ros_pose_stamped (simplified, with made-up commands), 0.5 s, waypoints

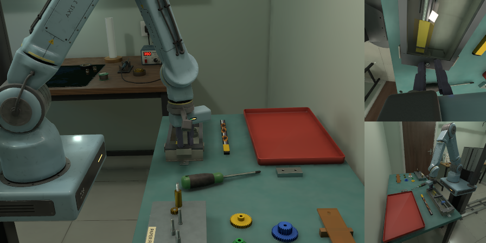R 419 105 53, 0 0 -100, 91 41 0, 17. Base. Camera 481 -853 498, -6 93 -37, 100 4 -5
pose: {position: {x: 0.4192, y: 0.1047, z: 0.0530}, orientation: {x: -0.545, y: -0.839, z: 0.000, w: 0.001}}
gripper: {position: 0.0172}
base: {forward: 0.0000, left: 0.0000, turn_left: 0.000}

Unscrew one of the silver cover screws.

pose: {position: {x: 0.4205, y: 0.1129, z: 0.0531}, orientation: {x: -0.921, y: -0.391, z: 0.002, w: -0.002}}
